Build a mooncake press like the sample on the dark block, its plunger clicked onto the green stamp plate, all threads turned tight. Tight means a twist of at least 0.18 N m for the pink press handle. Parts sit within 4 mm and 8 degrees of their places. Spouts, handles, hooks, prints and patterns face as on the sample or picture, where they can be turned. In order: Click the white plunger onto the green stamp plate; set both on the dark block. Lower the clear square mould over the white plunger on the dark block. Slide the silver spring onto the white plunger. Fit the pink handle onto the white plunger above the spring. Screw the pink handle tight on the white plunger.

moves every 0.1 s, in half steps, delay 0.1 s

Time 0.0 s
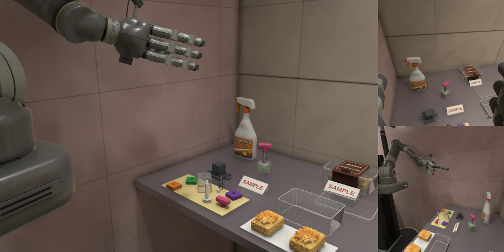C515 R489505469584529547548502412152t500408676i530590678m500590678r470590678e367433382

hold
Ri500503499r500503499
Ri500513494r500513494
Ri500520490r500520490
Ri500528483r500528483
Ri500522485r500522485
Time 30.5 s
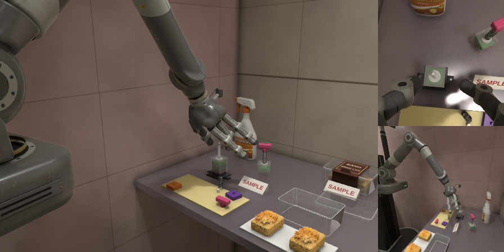C515 R519579495534587536572500431053t500461676i530625657m500537678r470624657e454445420

R496522411512494489500e504484480
R495540421509494492500e511504499
R496546438507496493500e518518510
R499546465504498496500e518526519
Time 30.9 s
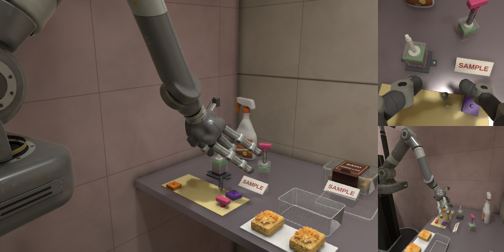C515 R518583475540579547576500435053t500461676i530625657m500537678r470624657e455440415

R502538489
R501520499
hold
hold
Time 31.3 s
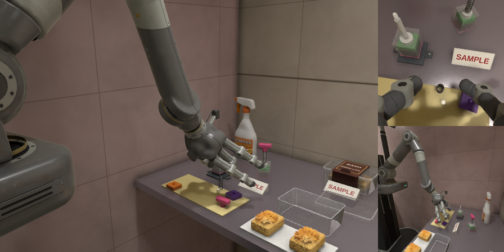C515 R519590472540578548576500435053t500461676i530625657m500537678r470624657e458445418

hold
R500524500t500506500m500495500
R501546499t500504500m500497500
R500552500t500504499i500498502m500494499r500498502
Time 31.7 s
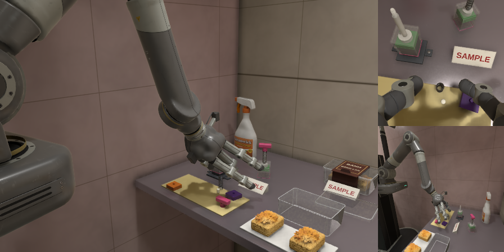C515 R518593472540578548576500435049t500463676i530625657m500535678r470624657e459446419

R500542500t500503500i500500501m500498500r500501500
R499524499t500504500m500496500
Rm500497501
R500500500t500504501m500496501
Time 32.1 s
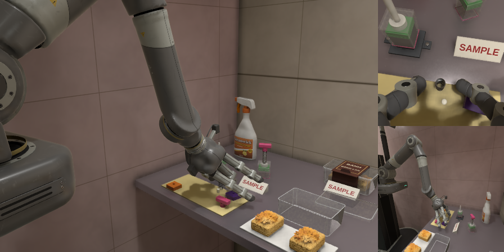C515 R519600472540578548576500435041t500467675i530624657m500531678r470625657e462453424

Rt500504500i500501499m500496500
Rt500504499i500500499m500494498r500499500
Rt500503500i500501499m500497500r500501499
Rt500504500i500502498m500496500
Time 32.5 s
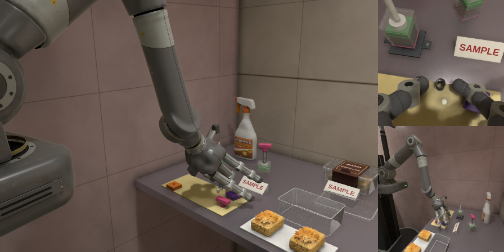C515 R519600472540578548576500435032t500471675i530622660m500526677r470622659e462453424

Rm500497501
Rt500504500m500496500
Rt500504500m500496500r500502498
Rt500504500m500495500
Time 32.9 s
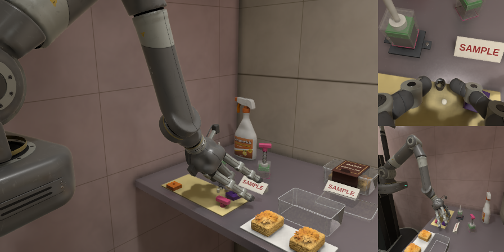C515 R519600472540578548576500435024t500475676i530621660m500522678r470623658e462453424

Rt500504500m500496500
Rt500504500m500496500
Rt500504500m500496500
Rt500504500m500496500
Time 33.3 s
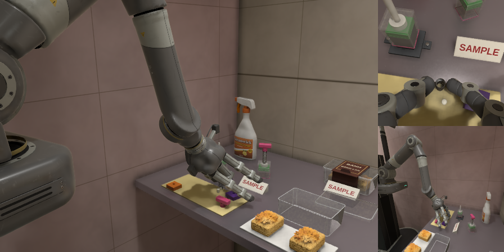C515 R519600472540578548576500435015t500479675i530621660m500518678r470622659e462453424

Rt500504500m500496500
Rt500501500m500498499
Rt500503499i500501499m500493497r500501499
Rt500507497i500497502m500487495r500496503
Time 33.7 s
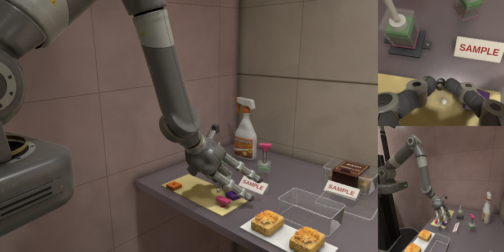C515 R519600472540578548576500435012t500481676i530621660m500516678r470622659e462453424

R500496500t500508496i500493505m500486494r500493506
R501480501t500509497i500492506m500486495r500492506
R500460506t500509497i500495503r500494504
R500442521500498500500i500499501r500495503e476460476
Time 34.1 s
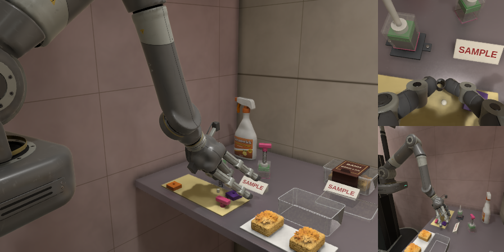C515 R519597472541578548576500435009t500482675i530609669m500514678r470613667e462452423

R499430540500494500500i500501499r500493504e473458473
R503428554500494500500i500502499m500486494r500492505
R505430561500494500500r500492505
R504430565500494500500
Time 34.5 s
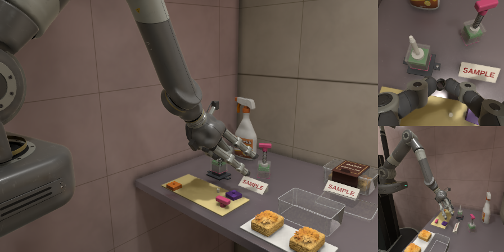C515 R519582482539578549578500438009t500482675i530606672m500515678r470605672e457443417

R502430564500494500500
R503432559500494500500
R505440555500494500500
R502470540500494500500
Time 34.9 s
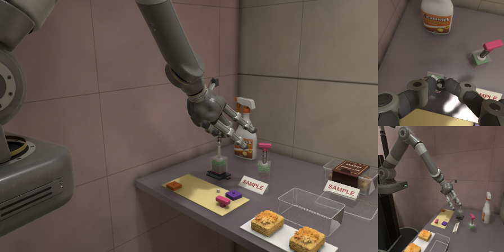C515 R520568495537578551581500441009t500482675i530607671m500514678r470601674e455438412

R501500523
R501510511
hold
R499500499
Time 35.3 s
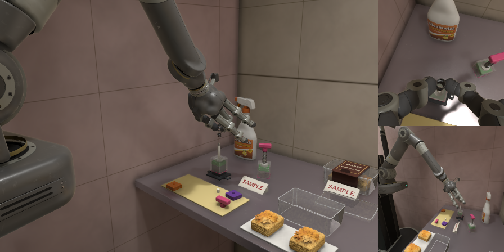C515 R520566500536578551582500443009t500482675i530607671m500514678r470601674e456438411

hold
R500502500
R500514500499500499500
R500528500497500495500
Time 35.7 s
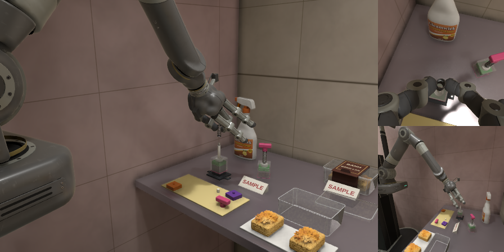C515 R520567500536578551582500443009t500482675i530607671m500514678r470601674e456438412

R499532501
R499526501
R501518499
R501514499
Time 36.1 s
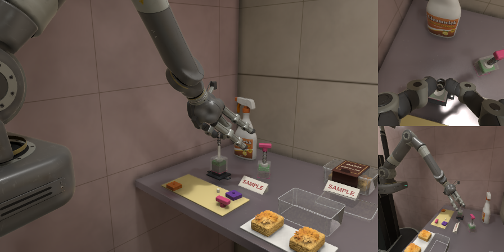C515 R520573500537578550582497443009t500482675i530607671m500514678r470601674e454442417

R500512500
R500510500
R500506500
hold
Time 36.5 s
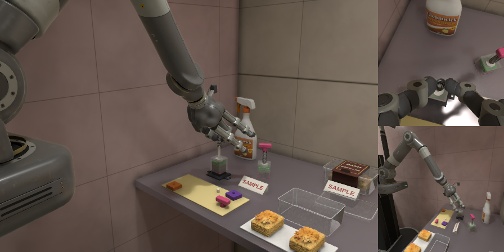C515 R520576500538578550582497443009t500482675i530607671m500514678r470601674e455443419

hold
hold
R500516500
R500534500
R500538500
